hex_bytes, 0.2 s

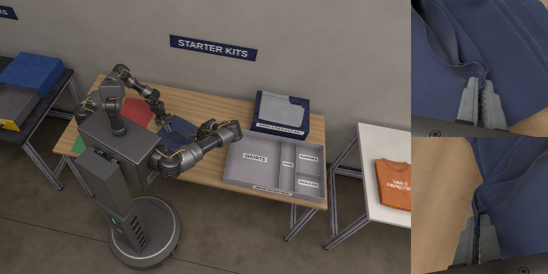R -2 1631 1111, -32 93 20, -33 -31 89, 5. L -177 1630 1219, 32 93 -19, -95 30 -10, 6. Base. Camera 1681, 4 81 58, 100 -5 0

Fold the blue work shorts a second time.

8047FB80980A7F47EFFFF80380780E7FB80581DF60800800800
